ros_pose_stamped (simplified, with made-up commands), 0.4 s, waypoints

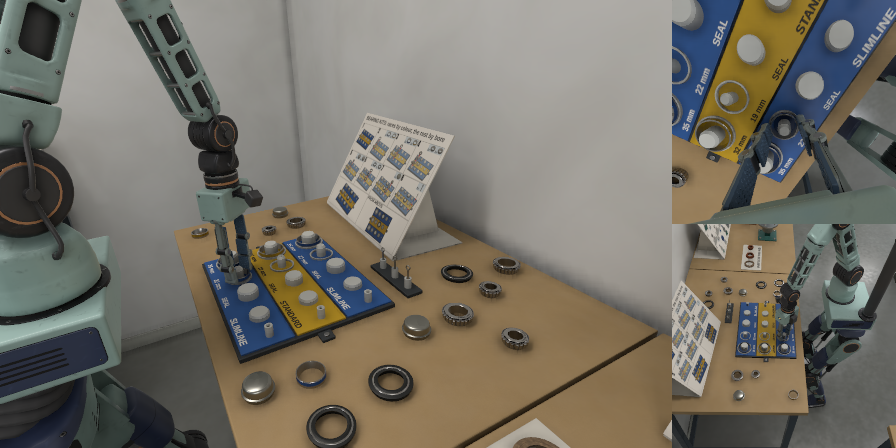R 309 162 27, 0 0 -100, -71 -70 0, 44. Base. Camera 188 -591 435, 39 83 -40, 89 -45 -6
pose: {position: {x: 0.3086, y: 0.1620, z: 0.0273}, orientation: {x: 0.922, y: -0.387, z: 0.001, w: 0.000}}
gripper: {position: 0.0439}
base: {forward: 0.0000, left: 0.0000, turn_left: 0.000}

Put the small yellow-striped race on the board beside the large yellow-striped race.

pose: {position: {x: 0.3083, y: 0.1624, z: 0.0288}, orientation: {x: 0.922, y: -0.387, z: 0.001, w: -0.001}}
gripper: {position: 0.0589}
base: {forward: 0.0001, left: 0.0000, turn_left: 0.000}
